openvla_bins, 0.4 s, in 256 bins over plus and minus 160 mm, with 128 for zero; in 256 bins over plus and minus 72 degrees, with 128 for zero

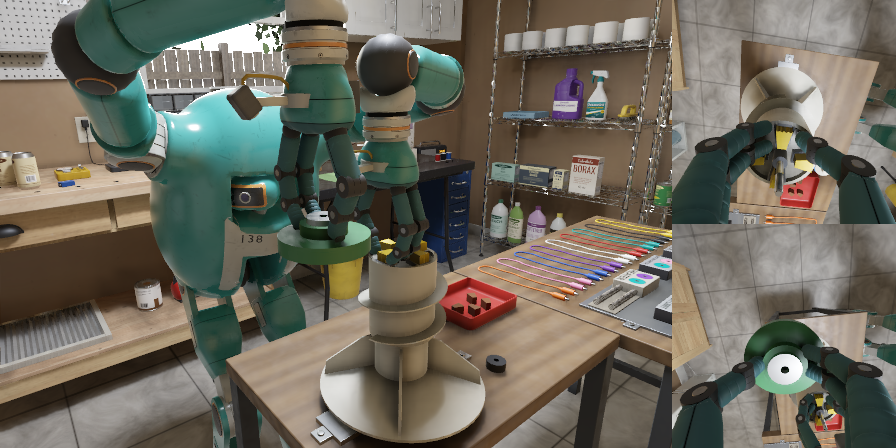R -15 -5 450, 2 95 30, -56 -23 80, 39, tips 0 -29 145, 12 27 146, -12 29 146. L 68 32 608, 3 95 30, -66 -20 72, 24, tips 0 21 146, 12 -21 147, -12 -20 146. Base. Camera 459, -3 -96 -29

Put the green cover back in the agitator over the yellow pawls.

128 128 128 128 128 128 48 128 128 128 128 128 128 128 128 128 128 120 126 128 128 128 51 128 128 128 128 128 128 128 128 128 128 128 128
